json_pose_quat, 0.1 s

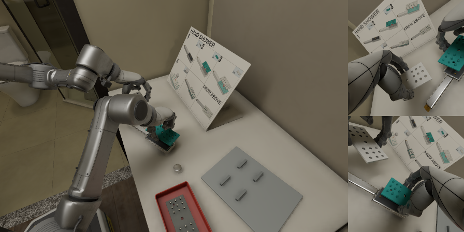R 682 -89 68, 1 0 -100, 94 33 1, 53, tips 13 16 134, 26 85 135, 7 85 136, -11 46 60. L 669 82 106, -1 -1 -100, -100 0 1, 53, tips 13 -14 134, 27 -83 135, 8 -84 135, -11 -47 60. Base. Camera 521 -482 565, 34 62 -71, 85 -52 -5
{"right": {"position": [0.682, -0.089, 0.068], "rotation": [0.005, 0.577, 0.816, 0.003], "gripper": 0.053, "thumb": [0.013, 0.016, 0.134], "index": [0.026, 0.085, 0.135], "middle": [0.007, 0.085, 0.136], "ring": [-0.011, 0.046, 0.060]}, "left": {"position": [0.669, 0.082, 0.106], "rotation": [0.005, 0.707, -0.708, 0.000], "gripper": 0.053, "thumb": [0.013, -0.014, 0.134], "index": [0.027, -0.083, 0.135], "middle": [0.008, -0.084, 0.135], "ring": [-0.011, -0.047, 0.060]}, "base": [0.000, 0.000, 0.000]}

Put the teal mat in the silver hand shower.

{"right": {"position": [0.670, -0.082, 0.055], "rotation": [0.004, 0.577, 0.817, 0.002], "gripper": 0.038, "thumb": [0.013, 0.034, 0.132], "index": [0.025, 0.076, 0.134], "middle": [0.007, 0.077, 0.134]}, "left": {"gripper": 0.038, "thumb": [0.011, -0.033, 0.131], "index": [0.026, -0.074, 0.134], "middle": [0.007, -0.075, 0.133]}}
